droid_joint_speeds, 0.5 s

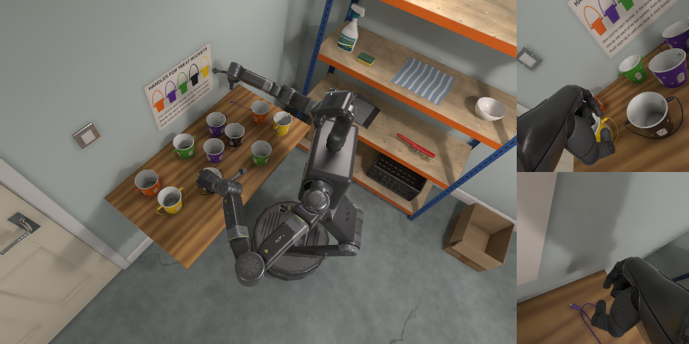R joints 58 39 -30 64 13 -95 72, 591 -513 939, 5 1 -100, 26 -96 0, 11, tips 17 29 106, 17 65 107, 7 44 74, -10 40 66, -22 39 59. L joints 89 64 -89 127 49 -51 52, 467 171 1008, 24 -11 -97, -87 41 -26, 11, tips 18 -29 106, 18 -65 108, 7 -43 74, -10 -40 66, -21 -39 60. Torso joints 301. Base. Camera 156 732 2143, 9 -51 -85, -96 -27 7

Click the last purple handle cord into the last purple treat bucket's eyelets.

[-0.18, -0.05, 0.00, -0.13, -0.04, 0.28, 0.06, 0.89, 0.000, 0.000, 0.000, 0.000, 0.000, 0.000, 0.000, 0.000, 0.000, 0.000, 0.000, 0.000, 0.000, 0.000, 0.000, 0.00, 0.00, 0.00, 0.00, 0.00, 0.00, 0.00, 0.89, 0.000, 0.000, 0.000, 0.000, 0.000, 0.000, 0.000, 0.000, 0.000, 0.000, 0.000, 0.000, 0.000, 0.000, 0.000, 0.000, 0.000, 0.000, 0.000]
